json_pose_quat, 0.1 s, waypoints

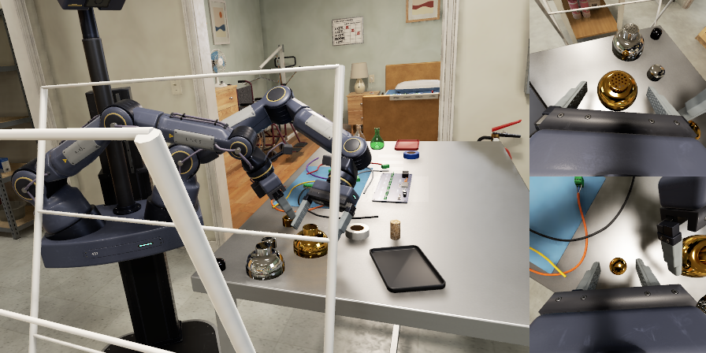R 306 454 46, 0 45 -89, 100 0 0, 64. L 455 478 45, 37 -66 -65, -87 -49 0, 110. Camera 1280 199 466, -93 19 -30, 23 97 -9
{"right": {"position": [0.306, 0.454, 0.046], "rotation": [0.166, -0.687, -0.688, -0.164], "gripper": 0.064}, "left": {"position": [0.455, 0.478, 0.045], "rotation": [0.213, 0.785, -0.456, 0.362], "gripper": 0.110}}

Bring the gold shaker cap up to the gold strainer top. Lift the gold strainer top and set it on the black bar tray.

{"right": {"position": [0.306, 0.458, 0.029], "rotation": [0.167, -0.687, -0.688, -0.165]}, "left": {"position": [0.459, 0.468, 0.027], "rotation": [0.213, 0.783, -0.456, 0.366]}}
